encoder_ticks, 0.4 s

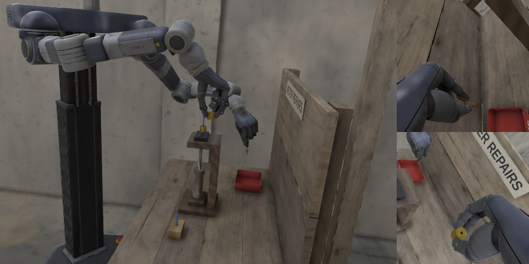R joints -1 94 -74 30 104 -74 -44, 645 57 412, 0 0 -100, 29 96 0, 14, tips 16 32 124, 24 61 125, 6 61 126, -10 43 56, -22 42 51. L joints 85 49 -77 88 64 -55 -41, 516 415 210, 21 14 -97, -88 46 -13, 0, tips 15 -40 125, 16 -55 126, 6 -44 70, -10 -40 62, -21 -39 57. Torso joints 662. Base. Camera 1285 -613 642, -68 67 -30, 68 73 6
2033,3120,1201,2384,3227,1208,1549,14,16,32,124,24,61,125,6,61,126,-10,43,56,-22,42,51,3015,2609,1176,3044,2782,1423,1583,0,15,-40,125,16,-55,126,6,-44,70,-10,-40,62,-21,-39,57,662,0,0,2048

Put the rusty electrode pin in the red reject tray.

2033,3119,1201,2384,3227,1208,1549,0,18,48,118,22,55,123,6,51,121,-10,43,56,-21,42,51,3032,2558,1176,2885,2854,1540,1361,0,16,-44,124,17,-51,125,6,-44,71,-10,-40,62,-21,-40,57,662,0,0,2048
